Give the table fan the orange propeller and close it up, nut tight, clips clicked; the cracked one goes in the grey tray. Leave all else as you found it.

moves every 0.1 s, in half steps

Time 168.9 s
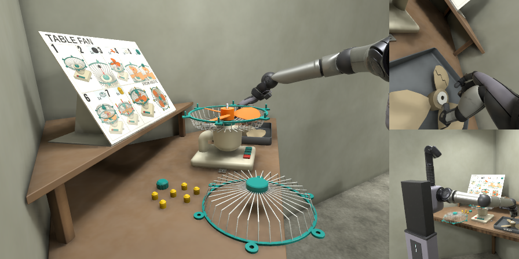C516 R552569514497600501405497530032t514510598i512572601m505536563r492534556e633508464

Rt500478509i501520507
Rt500483503
Rt499491499i501505499
Rt499497499
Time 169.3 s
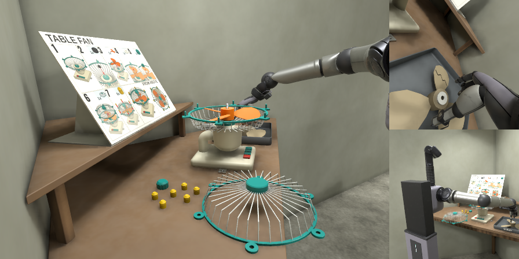C516 R552569514497600501405497530060t514490604i513588604m505536563r492534556e633508464

hold
hold
R502484510498488498500t499509501i499492501
R503472522498480498500t500517501i500482501
R505468530500474498500i500484501
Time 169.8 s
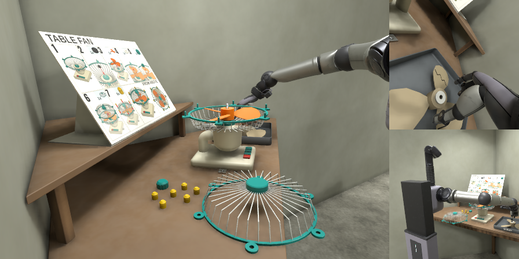C516 R552567516498600500403498525048t513498604i512580605m505536563r492534556e630504465

R502478526500476500500t500512500i500486500
R498496516500482500500t500514500i500486500
R497510507500488502500t500514500i500487500
R498514500t500512500i500488500
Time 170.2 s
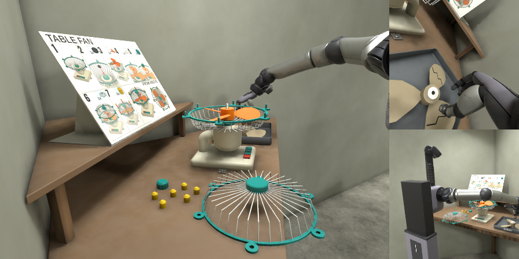C516 R552566519498600500401498513021t513515605i513561605m505536563r492534556e623499466

Rt500509500i500491500
Rt500508500i500496500
Rt500503500i500497500
Ri500499500
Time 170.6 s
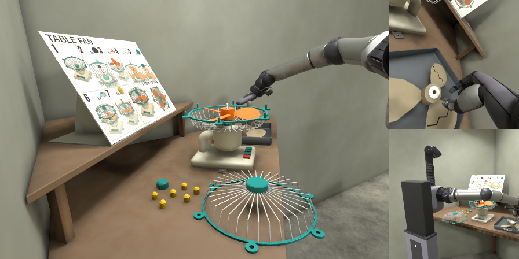C516 R552567520497600500401497512008t513525605i513553605m505536563r492534556e622500466

Rt500503499i501495499m500500499r500500499
Rt500502500i500499500m500500499r500499500
Rt500504499i500497499r500500499
Rt500505499i500496499m500500498r500500498
Rt500499500i500501500m500500501r500500501
Rm500500501r500500501
hold
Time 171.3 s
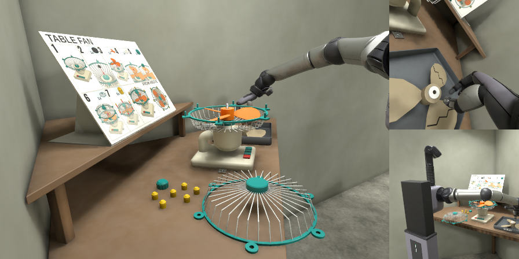C516 R552567520497600500401497512003t513528604i513551605m505536562r492534555e622500466

R501500496t500503501i500498501
R503508495
R503516493i500496500
R503522493t500505499i501495499m500500499
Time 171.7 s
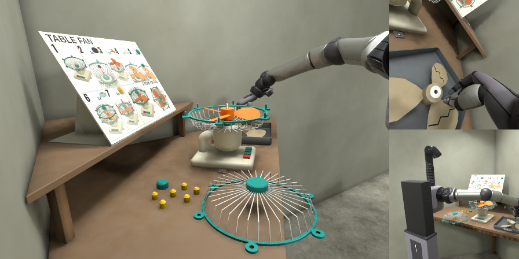C516 R553568519497600500401497512000t513530605i513549606m505536562r492534555e622500466

R503524495t499501500i500499500m500500501
R501522496m500500501
R501518494
R498508488
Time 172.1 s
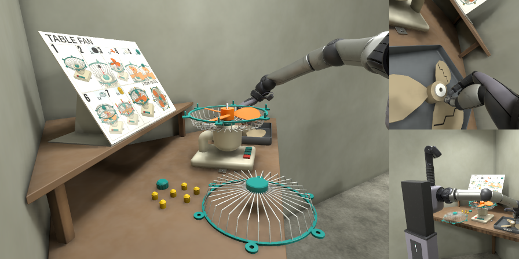C516 R553572519497600500401497512000t512531605i513548605m505536563r492534555e621501466

R497502482
R497498480m500500499
R497498478
R497498480
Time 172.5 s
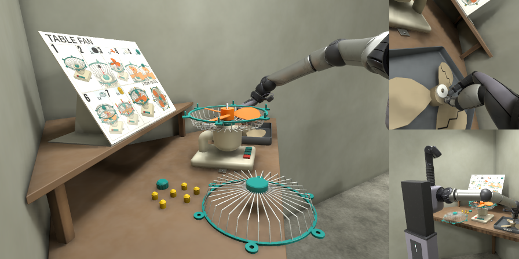C516 R552573516497600500401497512000t512531605i513548605m505536562r492534555e624501466

R497498482
R498498486
R498498490
hold
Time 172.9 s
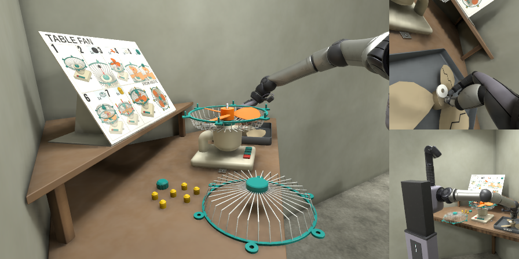C516 R552573514497600500401497512000t512531605i513548605m505536562r492534555e625501466

hold
hold
R500496498t500497500i499504500
R500494500t500488500i499512500
R500492498t500485500i499515500
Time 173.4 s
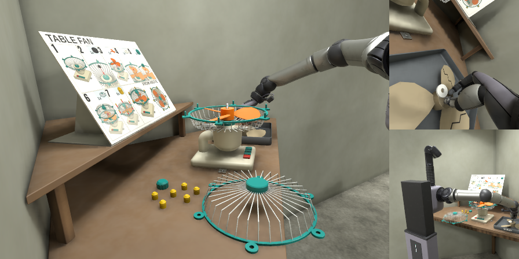C516 R552573514497600500401497512004t512527605i513552605m505536562r492534555e625501466

R501490496
R500492490
R499494482
R498498476
